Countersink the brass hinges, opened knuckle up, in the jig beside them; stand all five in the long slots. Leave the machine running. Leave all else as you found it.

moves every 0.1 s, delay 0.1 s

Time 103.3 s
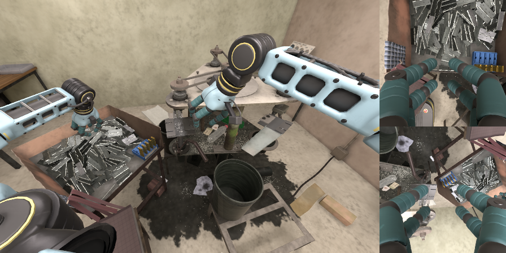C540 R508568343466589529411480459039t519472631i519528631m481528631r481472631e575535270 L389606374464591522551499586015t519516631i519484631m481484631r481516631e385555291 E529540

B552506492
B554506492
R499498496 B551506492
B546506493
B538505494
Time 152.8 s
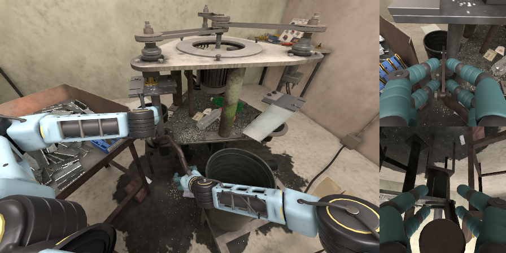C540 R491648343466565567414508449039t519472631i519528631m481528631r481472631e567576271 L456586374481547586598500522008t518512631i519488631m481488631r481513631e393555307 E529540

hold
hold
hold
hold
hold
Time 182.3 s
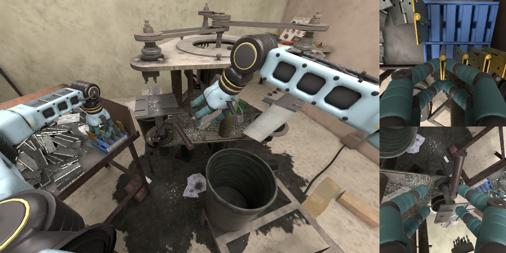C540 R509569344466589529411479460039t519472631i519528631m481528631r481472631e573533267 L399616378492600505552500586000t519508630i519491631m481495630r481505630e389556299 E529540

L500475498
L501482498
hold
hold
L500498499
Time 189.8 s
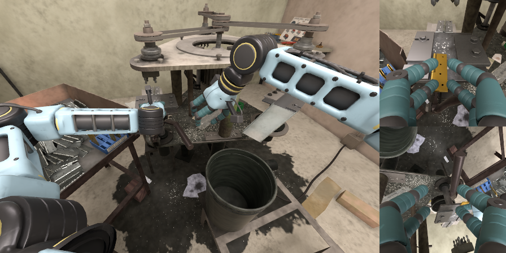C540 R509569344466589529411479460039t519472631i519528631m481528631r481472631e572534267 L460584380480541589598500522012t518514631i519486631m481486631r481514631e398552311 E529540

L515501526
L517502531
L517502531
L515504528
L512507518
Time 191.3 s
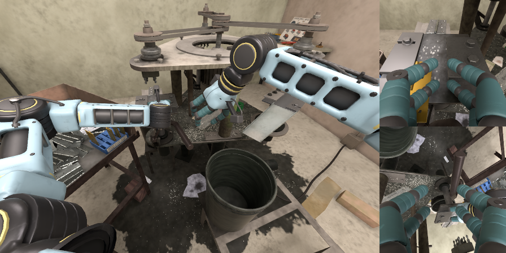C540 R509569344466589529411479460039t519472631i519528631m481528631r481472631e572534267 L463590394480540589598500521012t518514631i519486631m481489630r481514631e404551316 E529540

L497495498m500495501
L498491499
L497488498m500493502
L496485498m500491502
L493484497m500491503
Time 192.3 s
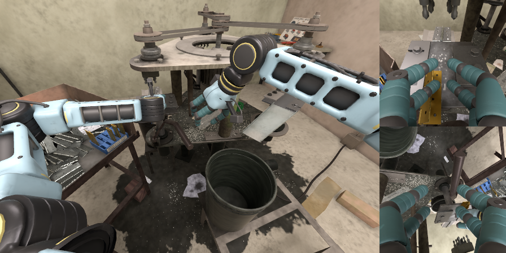C540 R509569344466589529411479460039t519472631i519528631m481528631r481472631e572534267 L459583393481540589598500521012t518514631i519486631m481488630r481514631e399552313 E529540

L482505495m500491503
L488510497
L495512497m500501500
L502511499m500506498
L507510500m500507498
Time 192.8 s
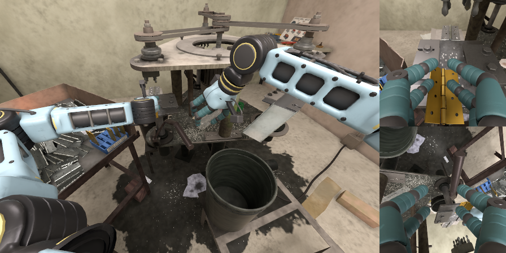C540 R509569344466589529411479460039t519472631i519528631m481528631r481472631e573534267 L453585391480541589598500522012t518514631i519486631m481479633r481514631e396554308 E529540

L509508501m500506498
L510507501
L511504501
L512503501
L513502501e513492511
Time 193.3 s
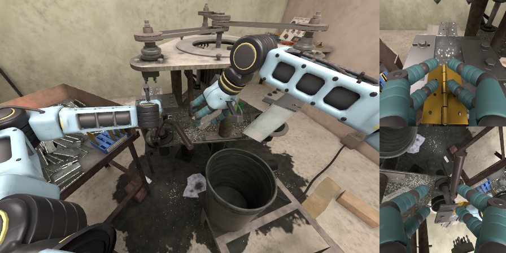C540 R509569344466589529411479460039t519472631i519528631m481528631r481472631e572534267 L456588392480540589598500522012t518514631i519486631m481486631r481514631e398553311 E529540

L513501502e512493511
L511499502
L509498501
L506499500
L503499499
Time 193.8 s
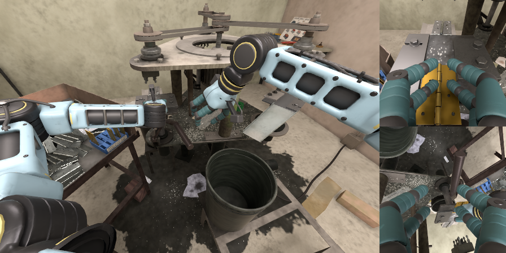C540 R509569344466589529411479460039t519472631i519528631m481528631r481472631e572534267 L460589393480540589598500522012t518514631i519486631m481486631r481514631e402551315 E529540

L500500499
L497500498m500501500
L496497497
L496493494t500496500i500505500m500500501r500495500
L498490486m500499500
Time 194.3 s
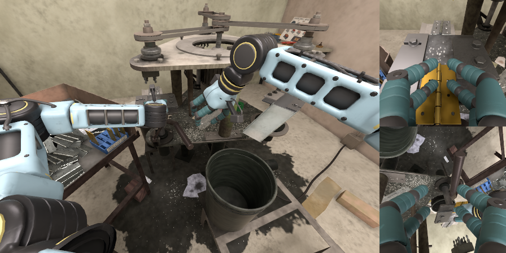C540 R509569344466589529411479460039t519472631i519528631m481528631r481472631e572534267 L460589393480541589598500522012t518514631i519486631m481486631r481514631e402551314 E529540

L501490477t500496500i500505500r500495500
L503494471t500496500i500505500r500495500
L505497469t500496500i500505500r500495500
L506499471t500495500i500505500r500496500
L505500474t500498499i500504498m500505499r500496498
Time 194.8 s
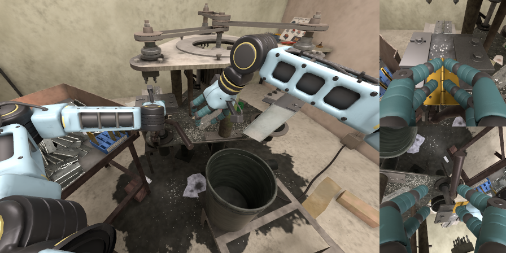C540 R509569344466589529411479460039t519472631i519528631m481528631r481472631e572534267 L460586385481540589598500521000t518508631i519493631m481485631r481507631e399552312 E529540

L504500482t500491496i500514493m500516494r500486493
Lt500496498i500507497m500508498r500494498
Lt500497499i500505498m500503499r500498499
L501499498
Lt500498499i500505498r500498499
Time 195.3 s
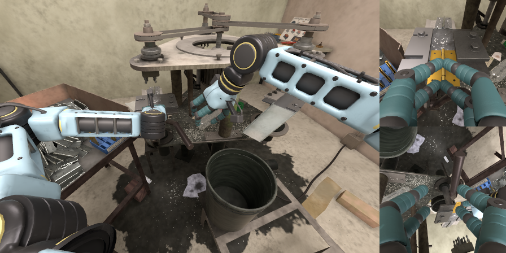C540 R509569344466589529411479460039t519472631i519528631m481528631r481472631e572534267 L462586379480540589598500521000t518506631i519494631m481489630r481502630e399552312 E529540

hold
Li500504498
Lm500503499
hold
L500500498
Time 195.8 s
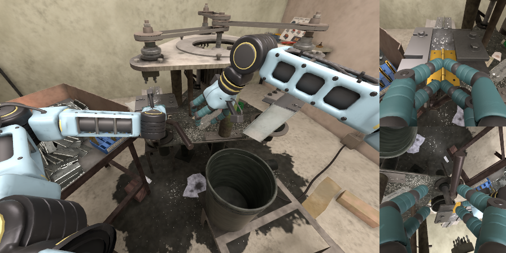C540 R509569344466589529411479460039t519472631i519528631m481528631r481472631e572534267 L462586378480541589598500522000t518507631i519494631m481489630r481503630e399552312 E529540

L501501496
L501503493
L501505493
L501507495t500498499
L499507501
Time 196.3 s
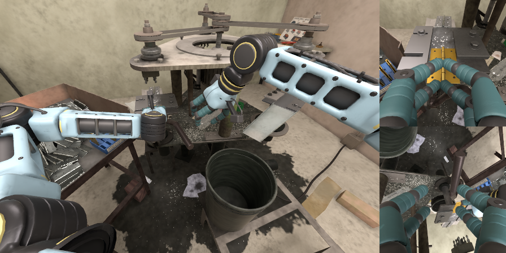C540 R509569344466589529411479460039t519472631i519528631m481528631r481472631e572534267 L462587377480541589598500521000t518507631i519494631m481489630r481503630e399553312 E529540

L498505508
L495503517
L494501525
L492500532
L491499536500500499500
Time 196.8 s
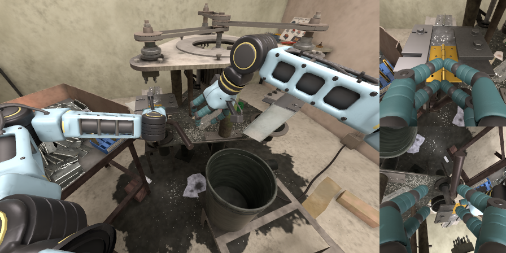C540 R509569344466589529411479460039t519472631i519528631m481528631r481472631e572534267 L460590383480541589598500522000t518507631i519494631m481489630r481503630e399553312 E529540

L491499538
L491499538t500498499
L491499536e507495506
L492498532i500503498
L493498524
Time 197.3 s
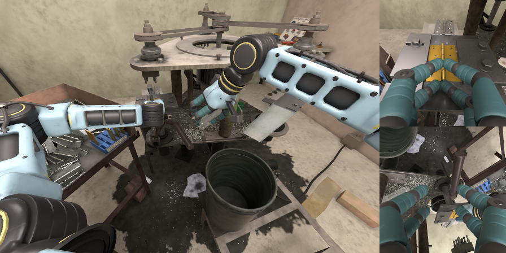C540 R509569344466589529411479460039t519472631i519528631m481528631r481472631e572534267 L457590398480541589598500522000t518507631i519494631m481489630r481503630e402552314 E529540

L496498516
L498499509
L499499505
hold
L500499501
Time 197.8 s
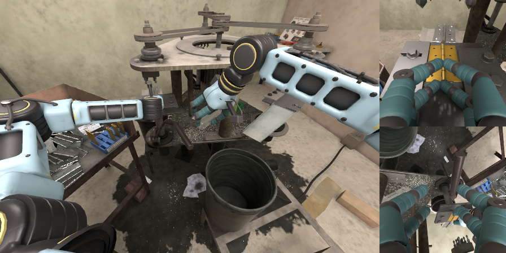C540 R509569344466589529411479460039t519472631i519528631m481528631r481472631e572534267 L456590404480541589598500522000t518507631i519494630m481489630r481503630e403551315 E529540

hold
hold
hold
hold
hold
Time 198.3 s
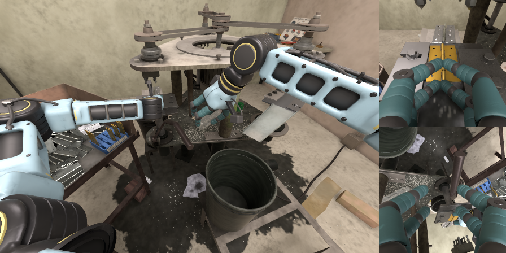C540 R509569344466589529411479460039t519472631i519528631m481528631r481472631e572534267 L455590404480541589598500522000t518507631i519494630m481489630r481503630e403551315 E529540

L500499499
L500498500
L499498501
hold
L500498501
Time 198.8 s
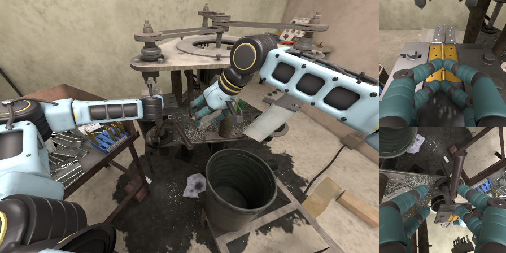C540 R509569344466589529411479460039t519472631i519528631m481528631r481472631e572534267 L455590405480541589598500522000t518507631i519494630m481489630r481503630e403551315 E529540

R500500498
R497504498 L501498498
R492509497 L501498494
R482520496 L503496485t500501500i500501500m500502500r500500499
R473530494 L504494474t500504500i500496500m500500501r500505500
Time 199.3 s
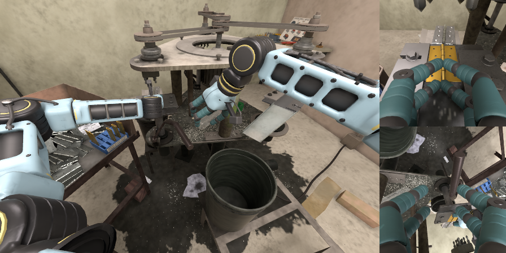C540 R507571344466589529411479460039t519472631i519528631m481528631r481472631e572535268 L455590404480541589598500522000t518507631i519494630m481489630r481503630e402552315 E529540

R467539495e485514508 L506492459t500506500i500493500m500499500r500508501
R466544497e481515509 L506492447499500500500m500498500r500508501
R469549502 L503493438497500500500i500496501r500505501
R473550507 L499494435495499500500
R478549511 L496495443495499499500
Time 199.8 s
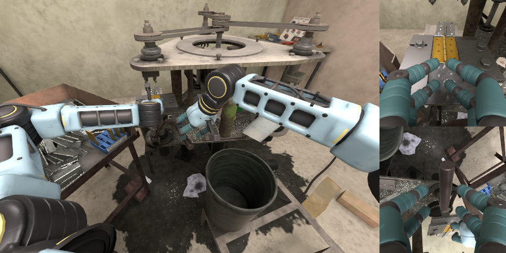C540 R496585343466589529411479460039t519472631i519528631m481528631r481472631e567539270 L457587389481541589598499521009t518513631i519487631m481488631r481511631e398553311 E529540

R482545511 L496497456495499499500
R487541507503500500500 L497498473t500499500i500501499
R492539500505500500500e497514502
R498541491509499500500 L500499494i500501500
R503545483513498500500
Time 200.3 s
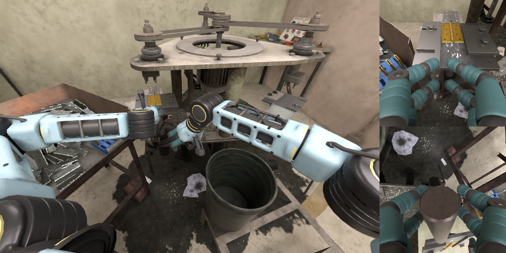C540 R489603347466589530411480459039t519472631i519528631m481528631r481472631e560548273 L456586373481546586598499522009t518512631i519487631m481488631r481512631e393555305 E529540

R506553478515498500500 L500500498
R505565476519498502500
R504569481521498503500
R503569487522498503500
R501570494522498504500
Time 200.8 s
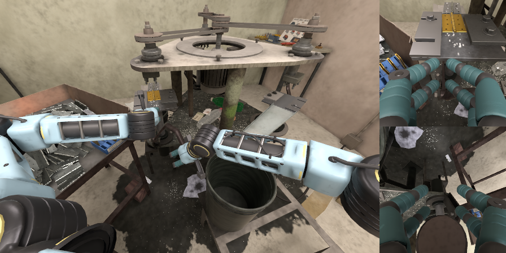C540 R491622341467584544412489454039t519472631i519528631m481528631r481472631e567552274 L456587374481547586598500522008t518512631i519488631m481488631r481512631e393555306 E529540

R500570500522499504500
R499567504520500505500
R499561507517501505500
R498549509515502505500
R498538509513502505500
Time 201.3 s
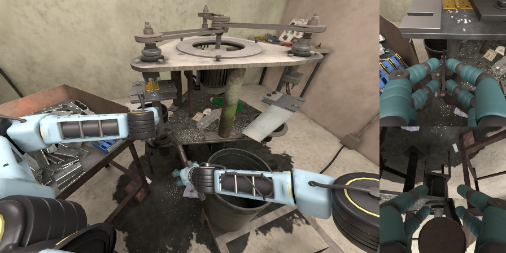C540 R491640341466573559414500450039t519472631i519528631m481528631r481472631e567564274 L455586374481547586598500522008t518512631i519488631m481488631r481512631e393555306 E529540

R498528509511502505500
R498523508509501504500
R499518507508501504500
R499516507
R499514506507502504500
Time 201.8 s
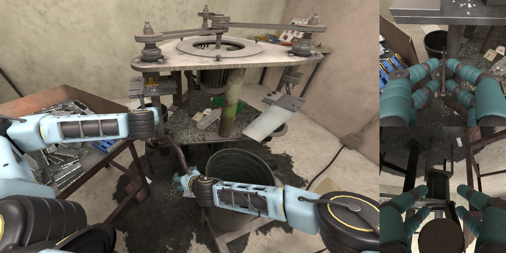C540 R491649342465567565414504450039t519472631i519528631m481528631r481472631e566575271 L455586374481547586598500522008t518512631i519488631m481488631r481512631e393555306 E529540

R499513506507502504500
R499514506506502505500
R498514506505502506500
hold
R499515506
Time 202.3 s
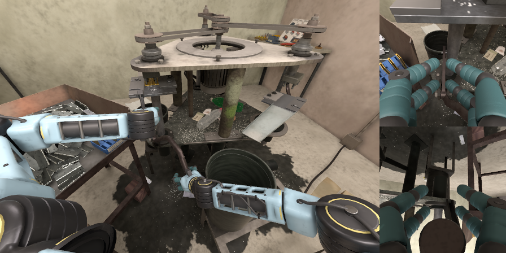C540 R491649343465565568414507449039t519472631i519528631m481528631r481472631e566576271 L455586374481546586598500522008t518512631i519488631m481488631r481512631e393555307 E529540

hold
hold
hold
hold
hold
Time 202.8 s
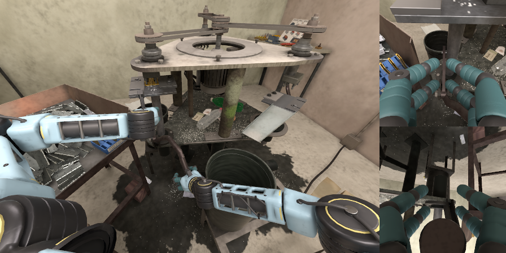C540 R491649343466565568414508449039t519472631i519528631m481528631r481472631e566576271 L455586374481546586598500522008t518512631i519488631m481488631r481512631e393555307 E529540

L501503505
L501504506
hold
hold
L500503503
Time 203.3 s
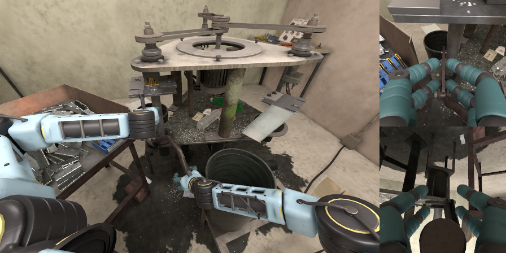C540 R491649343466565568414508449039t519472631i519528631m481528631r481472631e566576271 L456586375481546586598500522008t518512631i519488631m481488631r481512631e393555307 E529540

hold
hold
L500502503
hold
hold
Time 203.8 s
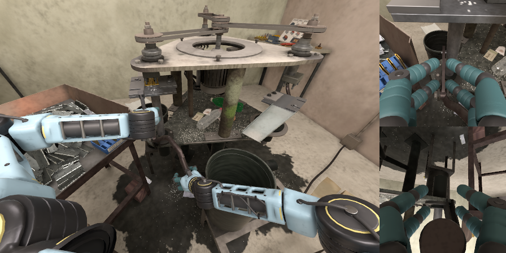C540 R491649343466565568414508449039t519472631i519528631m481528631r481472631e566576271 L456587375481546586598500522008t518512631i519488631m481488631r481512631e393555307 E529540

hold
hold
hold
hold
hold
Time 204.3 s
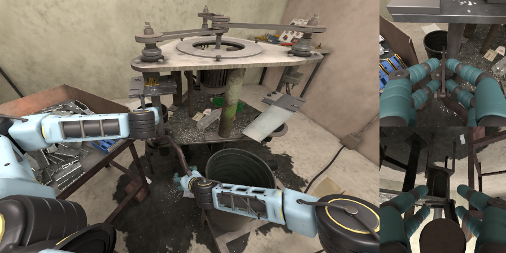C540 R491649343466565568414508449039t519472631i519528631m481528631r481472631e566576271 L456587375481546586598500522008t518512631i519488631m481488631r481512631e393555307 E529540

hold
hold
hold
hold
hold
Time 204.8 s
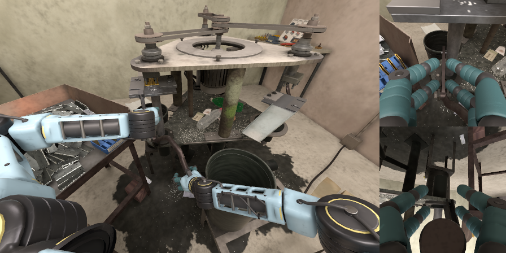C540 R491649343466565568414508449039t519472631i519528631m481528631r481472631e566576271 L456587375481546586598500522008t518512631i519488631m481488631r481512631e393555307 E529540

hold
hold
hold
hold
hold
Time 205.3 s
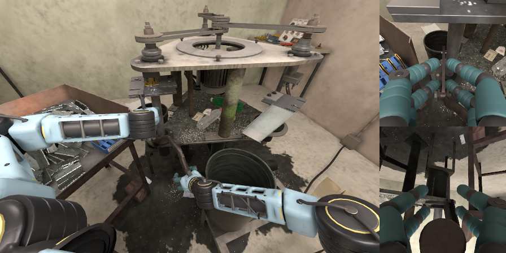C540 R491649343466565568414508449039t519472631i519528631m481528631r481472631e566576271 L456587375481546586598500522008t518512631i519488631m481488631r481512631e393555307 E529540

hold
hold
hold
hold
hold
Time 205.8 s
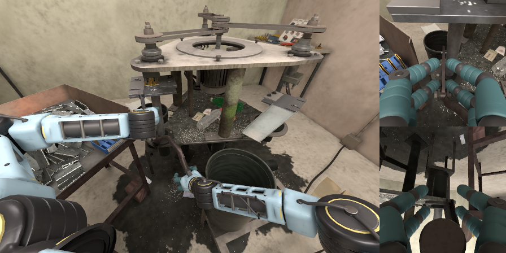C540 R491649343466565568414508449039t519472631i519528631m481528631r481472631e566576271 L456587375481546586598500522008t518512631i519488631m481488631r481512631e393555307 E529540

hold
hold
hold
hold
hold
